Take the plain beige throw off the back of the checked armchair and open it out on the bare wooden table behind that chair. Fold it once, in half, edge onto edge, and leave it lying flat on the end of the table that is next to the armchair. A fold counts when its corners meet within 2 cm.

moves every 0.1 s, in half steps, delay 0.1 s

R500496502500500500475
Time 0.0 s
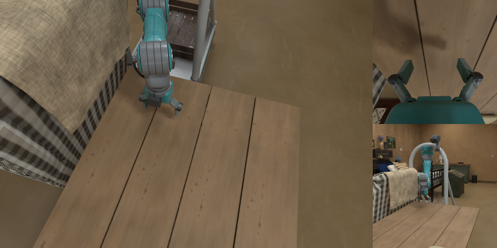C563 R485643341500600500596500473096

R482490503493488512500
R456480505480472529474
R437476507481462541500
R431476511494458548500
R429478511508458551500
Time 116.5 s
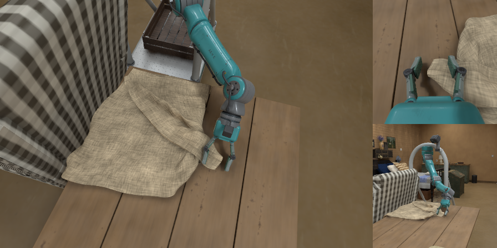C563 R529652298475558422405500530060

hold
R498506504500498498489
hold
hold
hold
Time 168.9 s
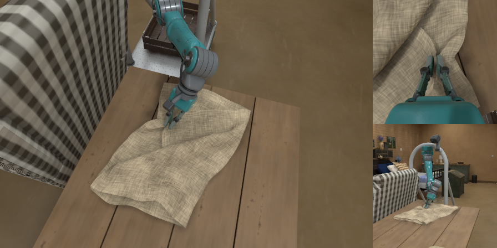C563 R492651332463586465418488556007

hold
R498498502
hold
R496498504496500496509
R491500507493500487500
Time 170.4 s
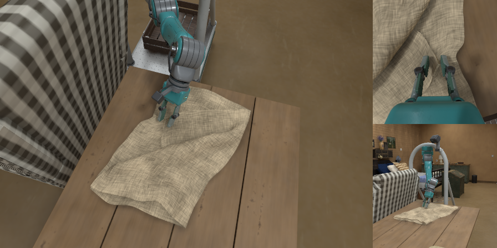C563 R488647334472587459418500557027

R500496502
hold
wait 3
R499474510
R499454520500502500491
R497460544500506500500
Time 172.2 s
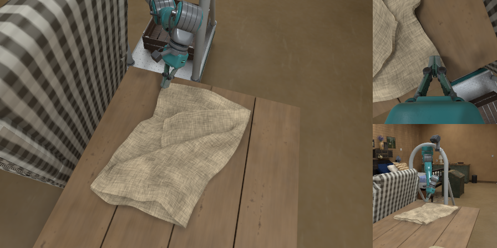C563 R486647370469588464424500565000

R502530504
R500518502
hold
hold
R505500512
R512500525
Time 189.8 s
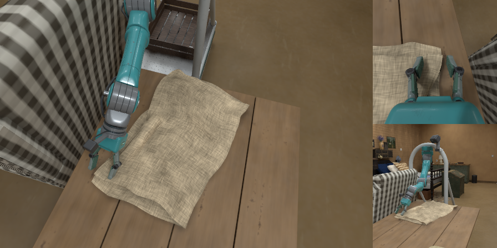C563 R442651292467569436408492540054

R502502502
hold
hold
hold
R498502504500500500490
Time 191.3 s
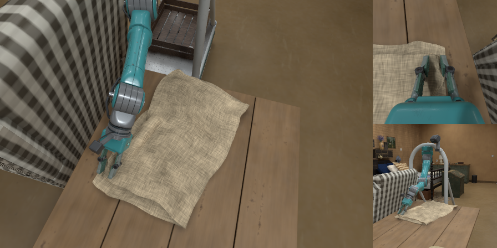C563 R446651291467569436408492539025

R510496499500500500491
R508496501500500500492
R504496500500500500492
R502496502500500500495
hold
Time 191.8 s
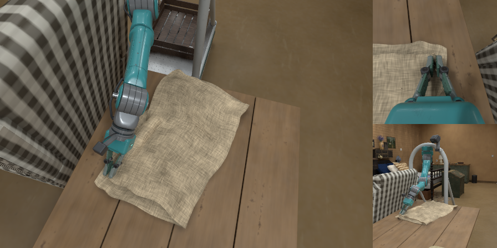C563 R448651291466569436408492539006

hold
hold
hold
hold
R500484502
R500470502500500500490
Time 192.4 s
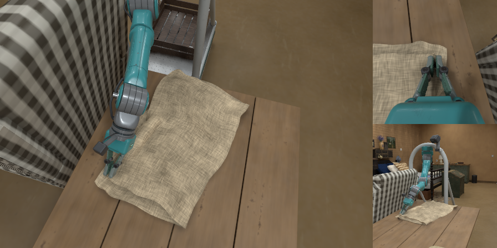C563 R449650291466569436408492539004

R500458502498502498500
R500452502496502498500
R502448502496502498500
R502446504496502496500
R502442504494502496500
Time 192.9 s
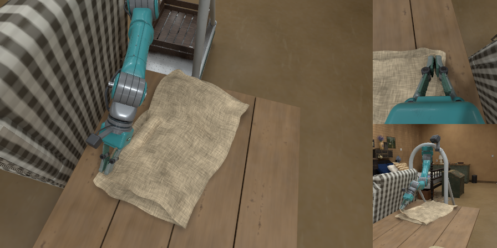C563 R449639291467569435409495541004

R502442502494502496500
R504442502496502496500
R504446502496502496500
R502466502496502498500
R500486502
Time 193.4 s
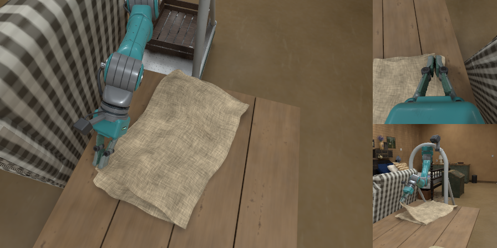C563 R450624291469567433409500542004

hold
hold
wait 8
R496514498
R492530493
R493536491
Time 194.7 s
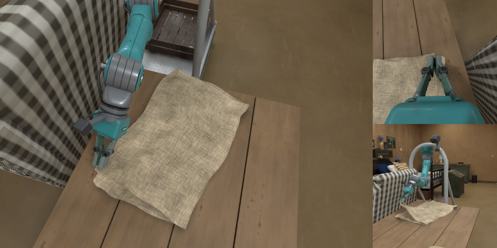C563 R449627291468567433410500543004

R494536494
R494536494
R495536492
R495536492
R492534493
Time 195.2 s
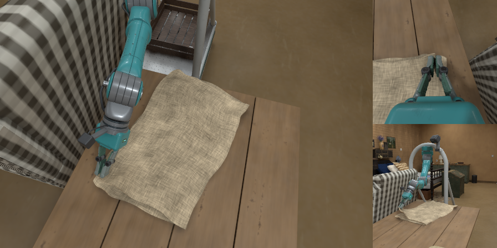C563 R448638288468567433410500543004

R494518498
R498502502
hold
hold
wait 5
R504498500505500512500
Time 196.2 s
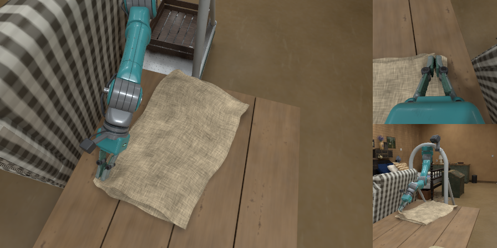C563 R447641287468567433410500543004

R506502498510502523500
R508504499512502525500
R508506501510500521500
R508508501505500512500
R510510501502500504500
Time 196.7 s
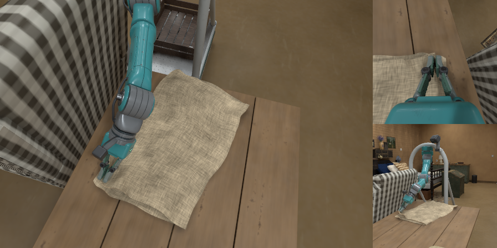C563 R448643286458566438411483542004

R510512501
R508510501
R504506502
R502500502
hold
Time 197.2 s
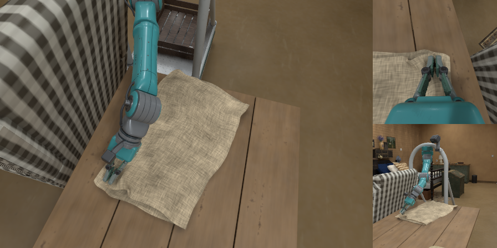C563 R451647286456566439412480542004

hold
hold
R491496507
R483496509
R479496510
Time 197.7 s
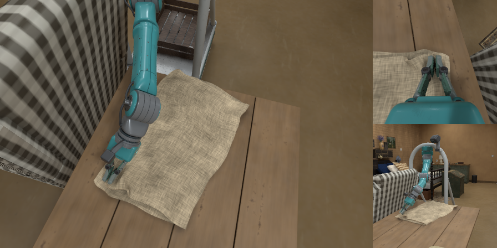C563 R450647286456566439412480542004

R481494511
R481496511
R483494509500500502500
R489496507
hold
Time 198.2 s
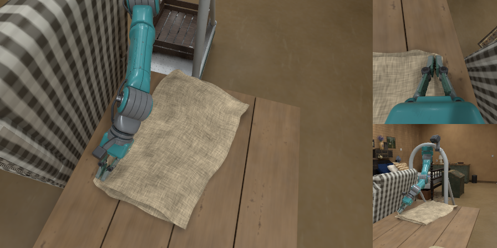C563 R445646288456565439412479542004

hold
hold
R500500502500500500510
R500502502500500500520
R498502502
hold
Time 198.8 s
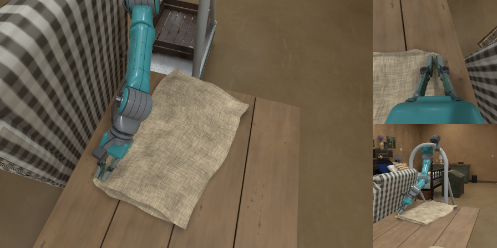C563 R445647288456566439412479542014

hold
R500496502500500500512
hold
hold
hold
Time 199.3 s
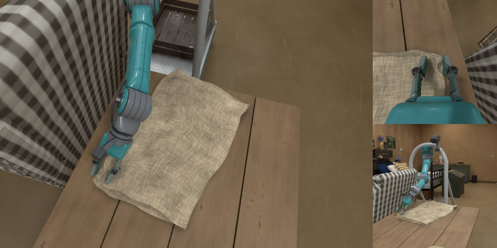C563 R445647288456566439412479542036

R500496504500500500510
R500488504
R500478504498500498510
R502464506496500494500
R503454510493500487507
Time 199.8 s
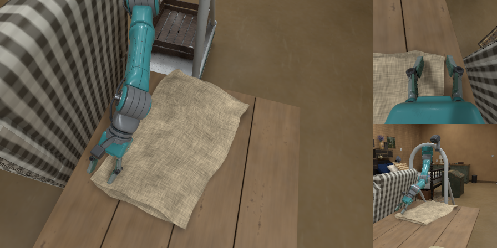C563 R445644288456566439411481542054

R505448512488500477500
R505454516486500471500
R503470512491500481500
hold
R500496502
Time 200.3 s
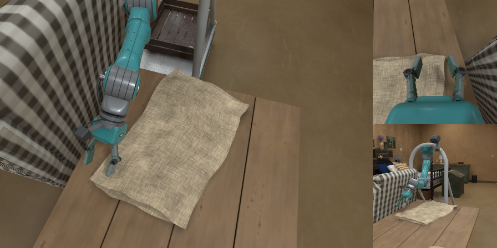C563 R446634291468567433410500543060

hold
R502500502498498500496
R518514501494494502500
R534530501490490505493
R542536499485488507500
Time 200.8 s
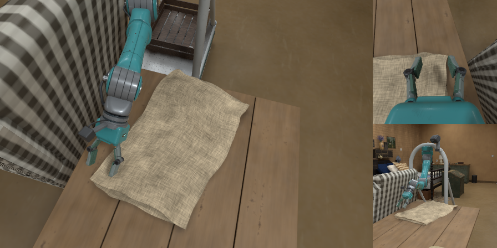C563 R447636291469565431409500541060

R540536501484488505500
R534534501486490503497
R528530500490492503500
R516526501
R504524500
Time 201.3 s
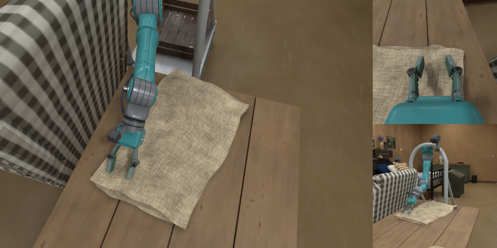C563 R458647290473555421405500532050

R500520500
R500518500
R500510502
hold
hold
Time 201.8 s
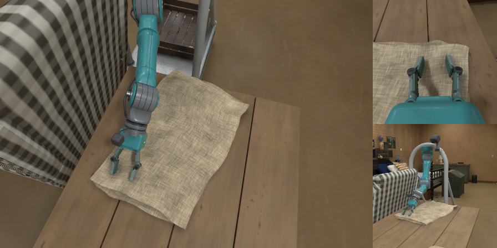C563 R458651290473554420405500532050

R496502494
R493502487
R491502485
R491502485
R491502485
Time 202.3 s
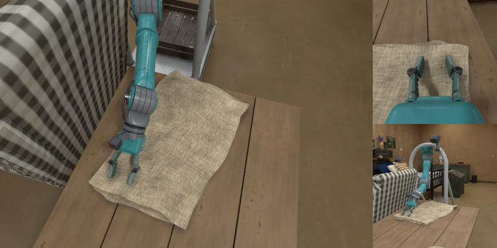C563 R457652287474554420405500532050

R489502485
R489502485
R489502485
R489502485
R491502485
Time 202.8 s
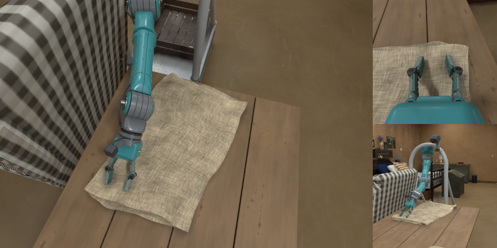C563 R455652282474554420405500532050

R492502493
hold
hold
R496502502
hold
hold
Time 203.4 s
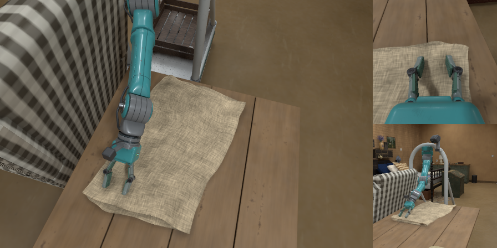C563 R454652280474554420405500531050

R497484508
R499464512500500500503
R504452522500500500500
R511450535502502500512
R518452551506504498500
